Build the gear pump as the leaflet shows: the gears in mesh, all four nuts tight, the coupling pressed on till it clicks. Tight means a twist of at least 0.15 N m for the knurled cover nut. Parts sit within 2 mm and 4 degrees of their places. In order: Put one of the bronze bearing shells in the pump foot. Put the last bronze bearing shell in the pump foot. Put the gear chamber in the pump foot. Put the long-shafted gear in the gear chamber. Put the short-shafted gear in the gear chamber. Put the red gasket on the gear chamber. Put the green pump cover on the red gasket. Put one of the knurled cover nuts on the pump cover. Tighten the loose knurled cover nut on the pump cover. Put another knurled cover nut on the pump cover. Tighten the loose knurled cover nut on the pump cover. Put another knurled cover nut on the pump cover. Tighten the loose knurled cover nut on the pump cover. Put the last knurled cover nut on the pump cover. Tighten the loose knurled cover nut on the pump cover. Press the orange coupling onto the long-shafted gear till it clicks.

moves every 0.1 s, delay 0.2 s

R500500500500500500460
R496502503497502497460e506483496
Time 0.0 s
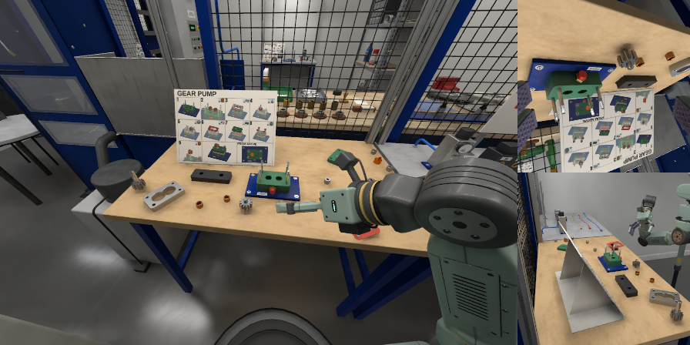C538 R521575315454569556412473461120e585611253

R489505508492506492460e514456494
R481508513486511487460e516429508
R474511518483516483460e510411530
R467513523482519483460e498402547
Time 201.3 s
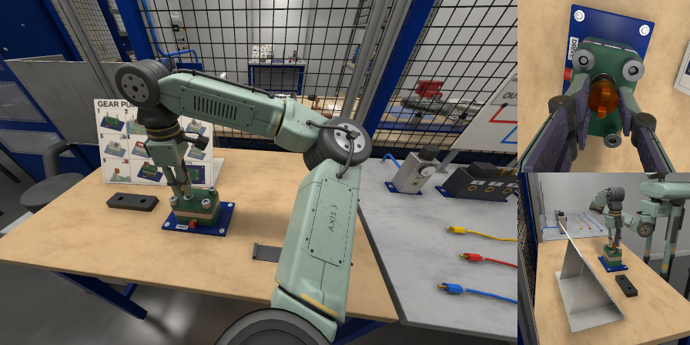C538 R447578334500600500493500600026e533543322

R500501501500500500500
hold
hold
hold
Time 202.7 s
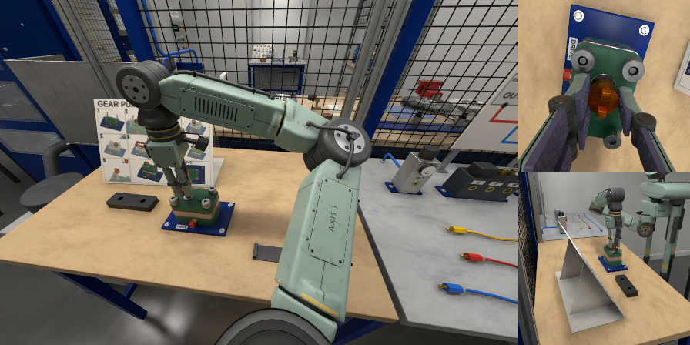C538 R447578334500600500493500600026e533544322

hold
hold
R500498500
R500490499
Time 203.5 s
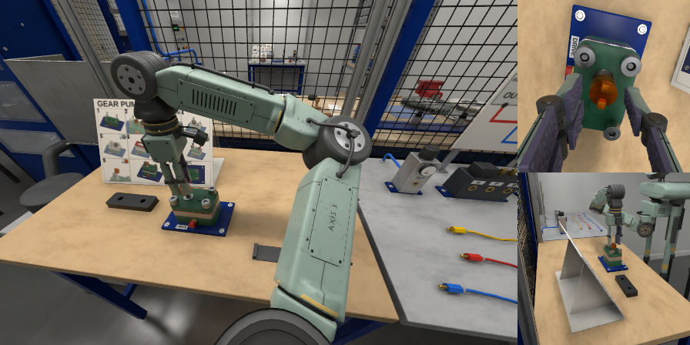C538 R448574333499600500493500600041e533542322

R512471480519500511540e532491477
R512478481518500511500e530497480
R509483486513500508500e523500485
R504491492507500504500
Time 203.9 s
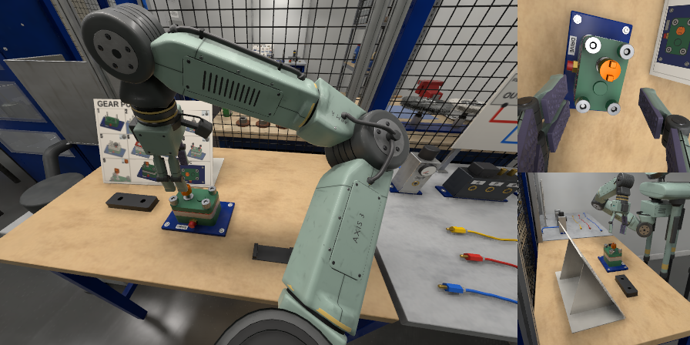C538 R452560327487596523494476597071e541537314

R501497497
hold
R500501501499500500500
hold
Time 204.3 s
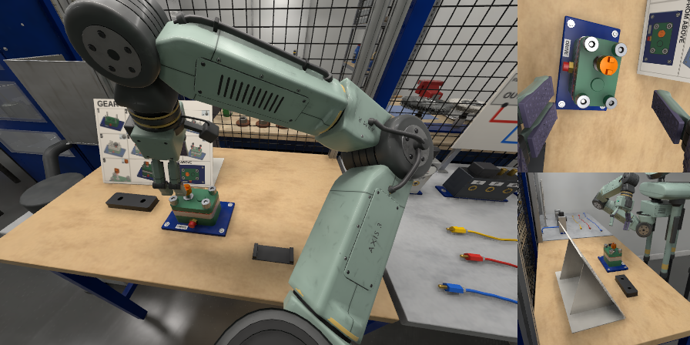C538 R453557324481593532496467594090e547537310

hold
hold
hold
hold
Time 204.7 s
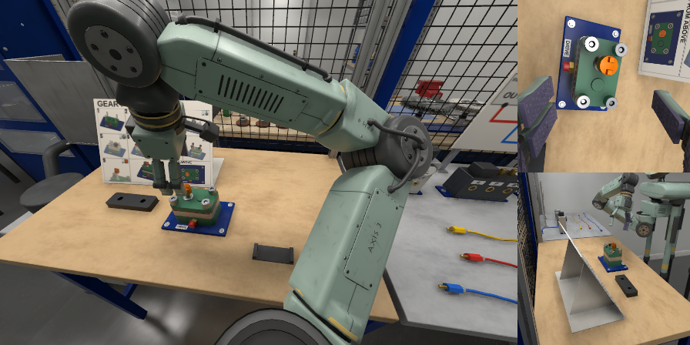C538 R453557324481593531496467594090e547537310

hold
hold
hold
hold
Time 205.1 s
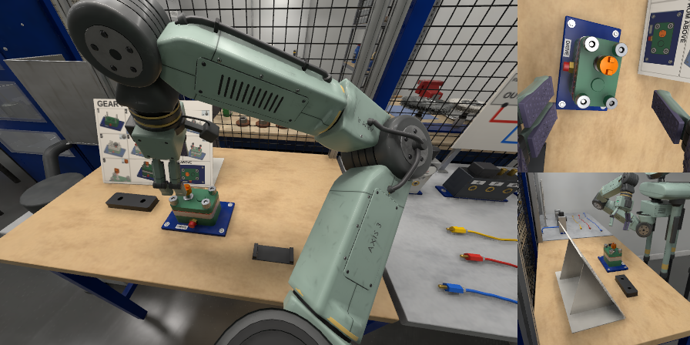C538 R453557324481593531496467594090e547537310

hold
hold
hold
hold
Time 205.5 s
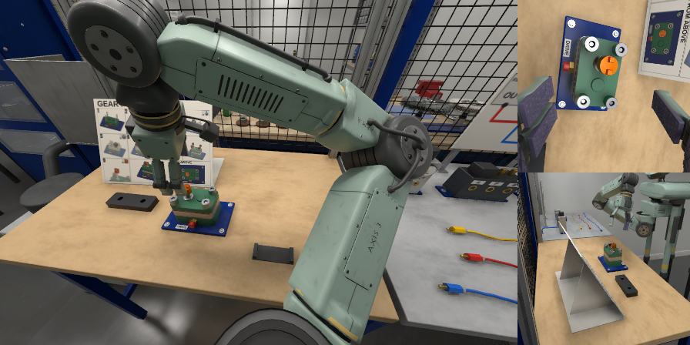C538 R453557324481593531496467594090e547537310

done
